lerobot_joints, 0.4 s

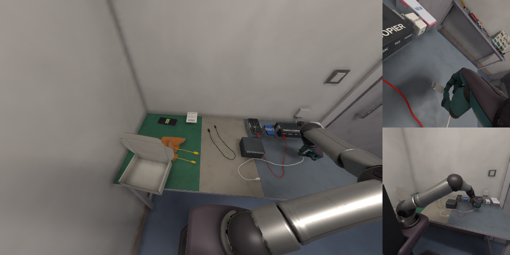R joints 71 63 54 75 94 -68 -89, 476 -461 58, -7 10 -99, -4 -99 -10, 0, tips 17 39 107, 19 52 109, 7 44 64, -10 43 57, -21 41 51. Torso joints 663. Base. Camera 21 159 729, 68 7 -73, 10 -100 0
{"j1.pos": 70.7, "j2.pos": 63.4, "j3.pos": 53.6, "j4.pos": 74.9, "j5.pos": 93.9, "j6.pos": -67.8, "j7.pos": -88.5, "grip.pos": 0, "thumb_x.pos": 16.6, "thumb_y.pos": 38.9, "thumb_z.pos": 106.8, "index_x.pos": 18.9, "index_y.pos": 51.8, "index_z.pos": 109.0, "middle_x.pos": 6.9, "middle_y.pos": 44.4, "middle_z.pos": 63.9, "ring_x.pos": -10.2, "ring_y.pos": 42.9, "ring_z.pos": 57.0, "little_x.pos": -21.4, "little_y.pos": 41.3, "little_z.pos": 51.4, "t1.pos": 662.8, "forward.pos": 0.0, "left.pos": 0.0, "turn_left.pos": 0.0}

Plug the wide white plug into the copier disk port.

{"j1.pos": 71.0, "j2.pos": 63.5, "j3.pos": 53.7, "j4.pos": 75.1, "j5.pos": 93.3, "j6.pos": -66.5, "j7.pos": -89.4, "grip.pos": 0, "thumb_x.pos": 21.6, "thumb_y.pos": 64.9, "thumb_z.pos": 86.8, "index_x.pos": 24.9, "index_y.pos": 28.8, "index_z.pos": 87.9, "middle_x.pos": 6.9, "middle_y.pos": 45.4, "middle_z.pos": 62.9, "ring_x.pos": -10.3, "ring_y.pos": 43.1, "ring_z.pos": 56.7, "little_x.pos": -21.0, "little_y.pos": 41.3, "little_z.pos": 51.3, "t1.pos": 662.8, "forward.pos": 0.0, "left.pos": 0.0, "turn_left.pos": 0.0}
